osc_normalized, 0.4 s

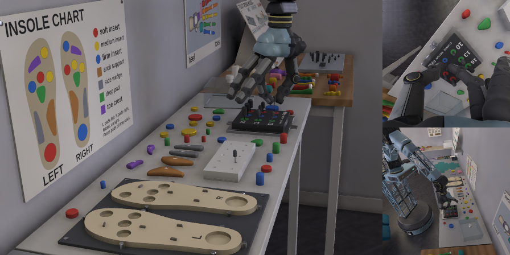R 761 -238 882, 2 6 -100, 47 88 6, 4, tips 0 -14 176, 30 118 163, 0 13 178, -30 112 166. Base. Camera 154 814 1210, 61 -72 -32, -77 -64 -3

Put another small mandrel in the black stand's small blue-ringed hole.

[-0.001, -0.006, -0.016, -0.008, -0.002, -0.006, 1.00, 0.000, 0.000, 0.000, 0.000, 0.000, 0.000, 0.000, 0.000, 0.000, 0.000, 0.000, 0.000, 0.000, 0.000, 0.000]
